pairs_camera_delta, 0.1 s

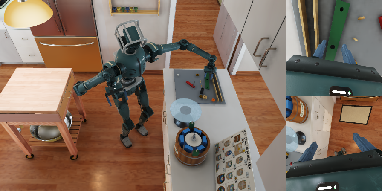R -169 38 1519, 27 86 44, -92 36 -13, 110. L 629 -170 2143, -2 78 63, -98 -12 12, 48. Base. Camera 1507, 0 -68 -73

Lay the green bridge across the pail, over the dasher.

R: position x=+0 y=+0 z=+0 | L: position x=+0 y=+1 z=+1 | base forward=+0 left=+0 turn_left=+0.0
